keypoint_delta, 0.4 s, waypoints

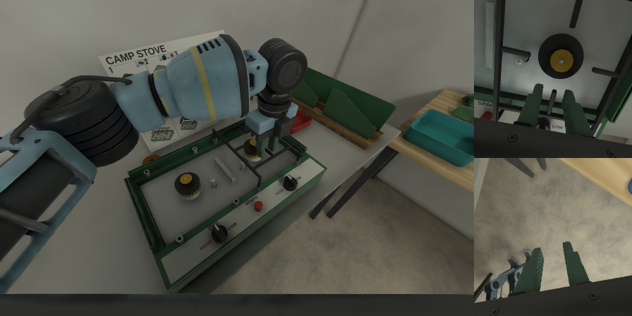R 646 271 277, 0 100 0, 98 0 -22, 28. L 76 341 326, 1 100 0, 81 0 59, 28. Base. Head 0 49. Camera 1320, 0 76 65, 100 0 0

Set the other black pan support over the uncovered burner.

R500500499500499500500499500 L489470500502500500502500500 B500500500 E501500
